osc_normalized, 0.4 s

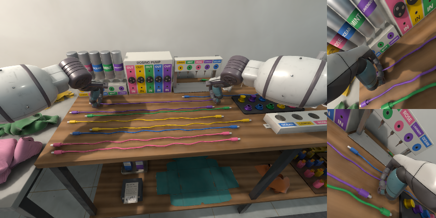R 884 -325 801, 4 -15 -99, 100 -1 4, 0, tips 24 46 134, 27 67 136, 9 54 93. L 892 272 802, 1 15 -99, -100 1 -1, 0, tips 25 -47 134, 28 -68 136, 9 -54 93. Base. Head -5 38. Camera 261 -7 1248, 78 -6 -62, -8 -100 0

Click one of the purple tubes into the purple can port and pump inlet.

[0.002, 0.002, 0.023, 0.000, 0.000, 0.000, 1.00, 0.002, 0.036, -0.010, -0.004, 0.004, -0.012, 0.004, 0.001, -0.024, -0.003, -0.003, 0.025, 0.000, 0.000, 0.000, 1.00, 0.000, -0.028, -0.008, 0.006, 0.029, -0.009, 0.000, -0.003, -0.021, 0.000, 0.000, 0.000, 0.000, 0.000]
